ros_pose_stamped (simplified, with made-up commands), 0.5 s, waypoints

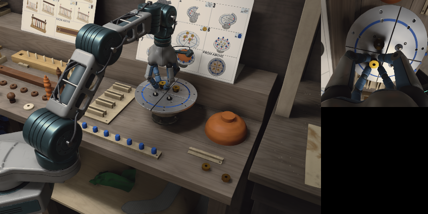R 601 239 134, 0 0 -100, -97 -25 0, 33, tips 0 -27 158, 26 0 158, 0 26 158, -26 0 157. Base. Camera 306 -744 786, 22 77 -60, 96 -28 0
pose: {position: {x: 0.6006, y: 0.2394, z: 0.1342}, orientation: {x: -0.789, y: 0.614, z: 0.000, w: 0.001}}
gripper: {position: 0.0335}
thumb: {thumb_x: 0.0000, thumb_y: -0.0265, thumb_z: 0.1576}
index: {index_x: 0.0258, index_y: 0.0000, index_z: 0.1577}
middle: {middle_x: 0.0000, middle_y: 0.0260, middle_z: 0.1577}
ring: {ring_x: -0.0262, ring_y: 0.0000, ring_z: 0.1572}
base: {forward: 0.0000, left: 0.0000, turn_left: 0.000}

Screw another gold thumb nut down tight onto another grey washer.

pose: {position: {x: 0.6008, y: 0.2403, z: 0.1339}, orientation: {x: -0.784, y: 0.620, z: 0.001, w: 0.000}}
gripper: {position: 0.0227}
thumb: {thumb_x: 0.0000, thumb_y: -0.0215, thumb_z: 0.1576}
index: {index_x: 0.0208, index_y: 0.0000, index_z: 0.1577}
middle: {middle_x: 0.0000, middle_y: 0.0200, middle_z: 0.1577}
ring: {ring_x: -0.0222, ring_y: 0.0000, ring_z: 0.1573}
